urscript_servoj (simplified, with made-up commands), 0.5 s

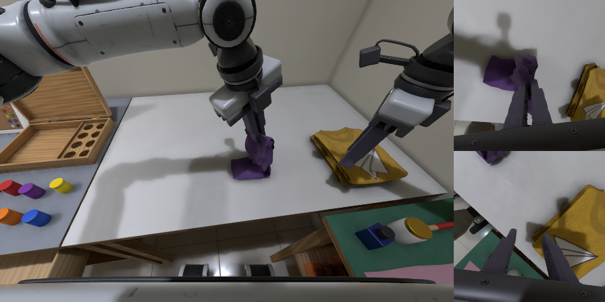R joints 122 66 -106 118 108 -96 6, 374 -295 882, 0 0 -100, 71 -71 0, 47. L joints 103 14 -85 98 96 -77 122, 431 -79 893, 16 -31 -94, 55 -76 34, 7. Torso joints 204. Base. Head 0 50. Camera 147 0 1168, 64 0 -77, 0 -100 0
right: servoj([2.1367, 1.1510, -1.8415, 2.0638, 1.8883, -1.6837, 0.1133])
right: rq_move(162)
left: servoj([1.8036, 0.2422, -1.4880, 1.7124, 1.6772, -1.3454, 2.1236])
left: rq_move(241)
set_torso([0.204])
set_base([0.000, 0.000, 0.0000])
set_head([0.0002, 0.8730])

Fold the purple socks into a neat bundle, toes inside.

left: servoj([1.7947, 0.2534, -1.4829, 1.7242, 1.6626, -1.3229, 2.1271])
left: rq_move(246)
set_base([0.000, 0.000, -0.0003])
